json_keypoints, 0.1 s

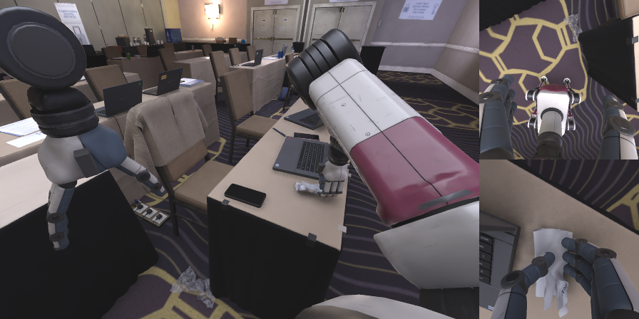R 465 -636 21, 11 -7 -99, -83 54 -13, 10, tips 0 -15 145, 23 13 146, 0 13 146, -23 13 146. L 530 -21 269, 0 0 -100, 0 -100 0, 126, tips 0 76 145, 23 -74 147, 0 -74 147, -23 -74 147. Camera 218 -53 520, 67 -50 -55, -60 -80 0
{"right": {"points": [451.7, -627.5, 139.5, 477.4, -644.4, 22.5, 452.3, -628.1, 18.6], "thumb": [0.0, -15.3, 145.1], "index": [23.0, 12.8, 146.0], "middle": [0.0, 12.5, 146.3], "ring": [-23.0, 12.6, 145.7]}, "left": {"points": [530.3, -21.3, 389.3, 530.4, -94.4, 269.4, 530.3, 51.7, 269.3], "thumb": [0.0, 75.7, 144.9], "index": [23.0, -74.1, 146.5], "middle": [0.0, -74.1, 146.5], "ring": [-23.0, -74.1, 146.5]}}

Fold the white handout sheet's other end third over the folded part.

{"right": {"points": [449.8, -626.0, 151.6, 479.4, -644.5, 35.6, 451.9, -626.6, 30.5], "thumb": [0.0, -15.6, 145.2], "index": [23.0, 16.4, 147.1], "middle": [0.0, 15.4, 147.7], "ring": [-23.0, 15.6, 147.7]}, "left": {"points": [530.7, -21.8, 389.4, 530.9, -94.8, 269.4, 530.7, 51.3, 269.4]}}
